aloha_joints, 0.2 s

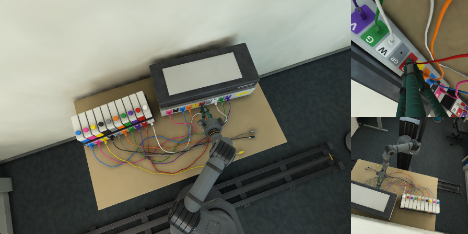R joints -48 100 78 94 -31 -69 116, 648 -189 71, 89 -8 -44, -44 4 -90, 15. Torso joints 821. Base. Camera 315 97 1303, 26 -8 -96, -32 -95 -1
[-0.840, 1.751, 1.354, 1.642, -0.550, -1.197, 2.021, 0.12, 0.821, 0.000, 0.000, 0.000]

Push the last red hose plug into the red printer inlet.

[-0.840, 1.751, 1.354, 1.642, -0.550, -1.196, 2.021, 0.21, 0.821, 0.000, 0.000, 0.000]
